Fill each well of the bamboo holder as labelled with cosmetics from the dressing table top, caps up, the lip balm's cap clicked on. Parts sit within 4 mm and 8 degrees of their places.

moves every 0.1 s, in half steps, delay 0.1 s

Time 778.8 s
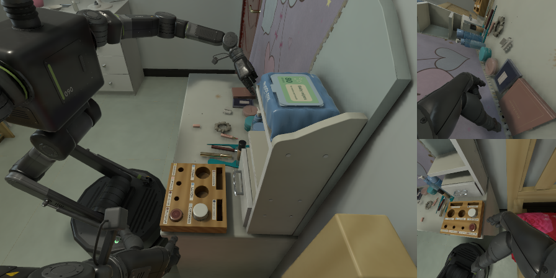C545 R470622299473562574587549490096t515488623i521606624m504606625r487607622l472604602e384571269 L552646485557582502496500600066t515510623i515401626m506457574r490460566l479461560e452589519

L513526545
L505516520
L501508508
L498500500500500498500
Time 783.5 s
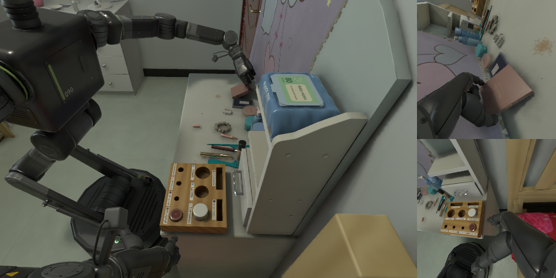C545 R470621299473562574587549490096t515488623i521606624m504606625r487607622l472604602e384571269 L550645492554584502496500600052t515495624i515401626m506457568r490459560l479460555e451588521

L462454499499500516500
L456452499499500520500
L456456499499500522500
L462462499499500520500
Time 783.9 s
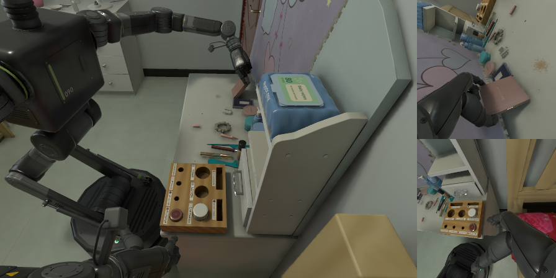C545 R470621299473562574587549490096t515488623i521606624m504606625r487607622l472604602e384571269 L543638491545589502496500600052t515495624i515401626m506457568r490459560l479460555e448584524

L472474498499500514500
L484486499
hold
hold
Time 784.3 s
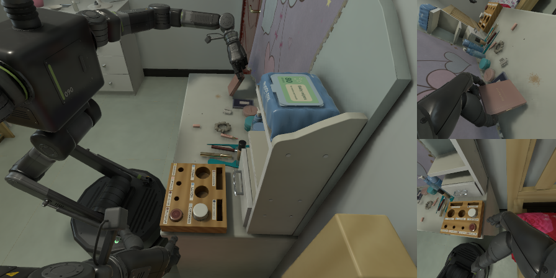C545 R470622299473562574587549490096t515488623i521606624m504606625r487607622l472604602e384571269 L537633491536593501496500600051t515495624i515401626m506457568r490459560l479460555e447582526

L497484492
L497470480t501489500i500508501m500499499r500499499
L491464453502500496500t501484500i500513502m500499498r500499498l500499498
L487470425502502494500t501484500i500513502m500500497r500499497e498486502
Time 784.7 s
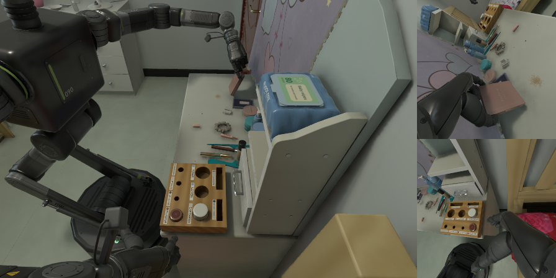C545 R471621299473562574587549490096t515488623i521606624m504606625r487607622l472604602e384571269 L537630490536593501496500600051t515495624i515401626m506456568r490459560l479460555e447581526

L484472405501502490500t501483499i501514502m500500497l500499498e498486502
L481474401499502490500i501515502m500500497r499499498l500499498
L479478399499502490500m500499498r499499498
L479476399499502490500
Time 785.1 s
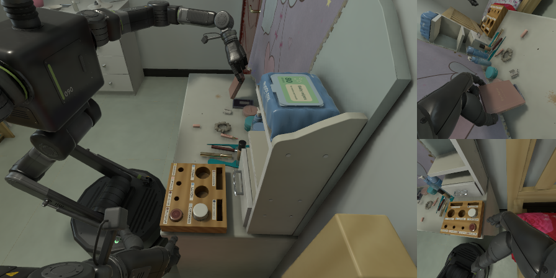C545 R470622299473562574587549490096t515488623i521606624m504606625r487607622l472604602e384571269 L535625473541591502497499600050t515493624i515401625m506456564r490458557l478459552e447579526

L479476399501500488500
L477478399501500488500
L475480401499502490500e527490478
L476482403499502490500
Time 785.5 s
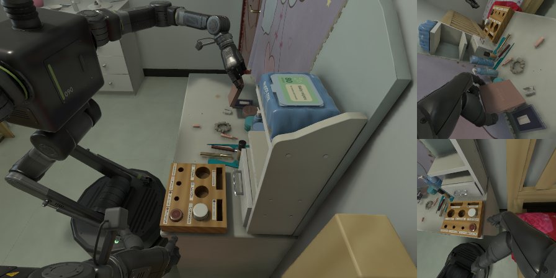C545 R470622299473562574587549490096t515488623i521606624m504606625r487607622l472604602e384571269 L531621452548588503497498600050t515493624i515401625m506455563r490457556l478458551e450578523

L473482402501502488500
L473484400501502488500
L473484400501502488500
L471488402499502488500
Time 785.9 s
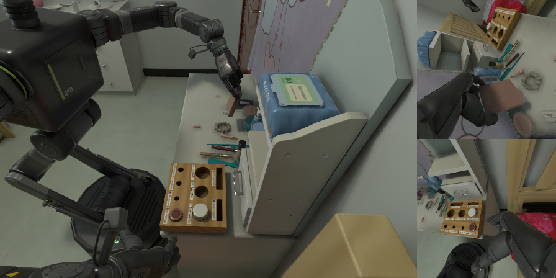C545 R470622299473562574587549490096t515488623i521606624m504606625r487607622l472604602e384571269 L527618432554584503499498600050t515493624i515401625m506455563r490457556l478458551e457577517

L469490402499502488500e543498449
L469492402499502488500
L469494402501502488500
L469498402501500488500
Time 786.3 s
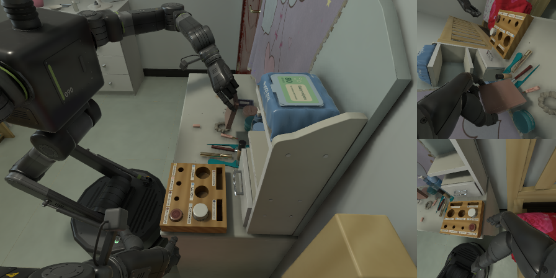C545 R470622299473562574587549490096t515488623i521606624m504606625r487607622l472604602e384571269 L522616412561579502499497600050t515493624i515401625m506455563r490457556l478458551e465577507

L469502402501500488500
L470504404499502488500
L469506402499502488500
L472510406501502488500e528514408
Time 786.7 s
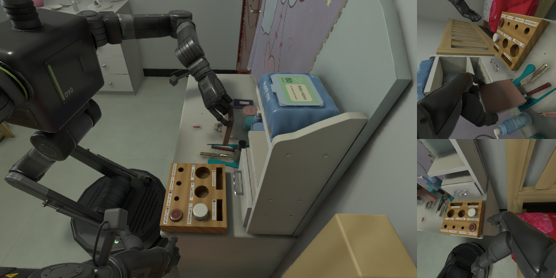C545 R470622299473562574587549490096t515488623i521606624m504606625r487607622l472604602e384571269 L516616392567574503500497600050t515493624i515401625m506455563r490457556l478458551e474580492

L471514402501502490500e524514402
L474514404501502490500e518516403
L476518405499502490500e512522403
L478522415499500490500e504522410
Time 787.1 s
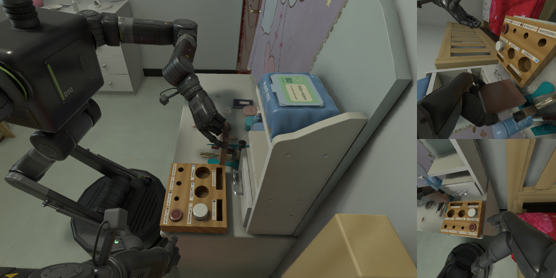C545 R470622299473562574587549490096t515488623i521606624m504606625r487607622l472604602e384571269 L511619369573569503501495600050t515493624i515401625m506455563r490457556l478458551e479585468

L484522437499500492500
L489520461
L495514486
hold
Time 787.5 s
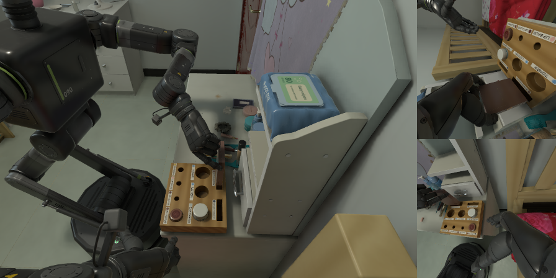C545 R470622299473562574587549490096t515488623i521606624m504606625r487607622l472604602e384571269 L509624358576565503500495600050t515493624i515401625m506455563r490457556l478458551e479588459

hold
hold
hold
hold
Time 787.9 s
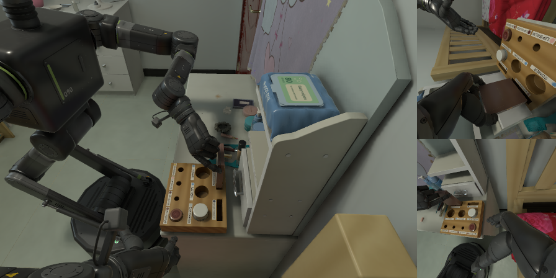C545 R470622299473562574587549490096t515488623i521606624m504606625r487607622l472604602e384571269 L509625357576565503501495600050t516493624i515401625m506455563r490457556l478458551e479588458

hold
hold
L498496504
hold
hold
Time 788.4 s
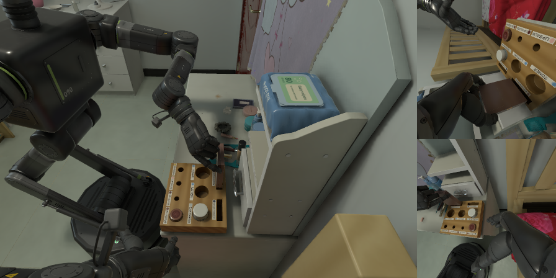C545 R470622299473562574587549490096t515488623i521606624m504606625r487607622l472604602e384571269 L509625358576565503501495600050t515493624i515401625m506455563r490457556l478458551e479588458

hold
L500500504500500498500
L500504504500500496500
L498510506500502496500
L498510506500502496500
L498510506
